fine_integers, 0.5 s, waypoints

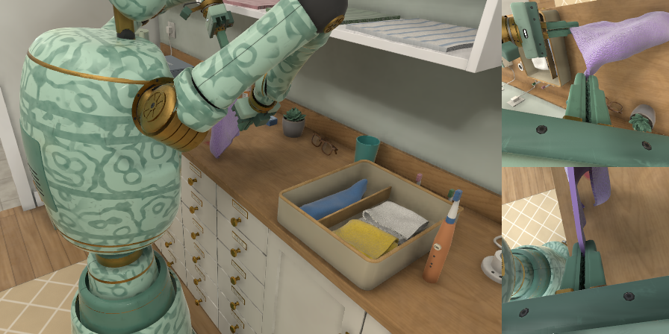R 370 -49 172, 5 64 -77, 100 -6 2, 3. L 409 94 333, 0 -57 -82, 33 77 -54, 2. Base. Camera -200 -855 600, 52 70 -49, 81 -58 3
36975,-4932,17193,-18768,-17861,-7014,258,40855,9410,33314,4910,28597,-9036,247,0,0,0

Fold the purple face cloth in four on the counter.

37100,-7520,19295,-19567,-18801,-5803,322,40330,9530,32552,-369,30290,-8419,319,-1,2,0
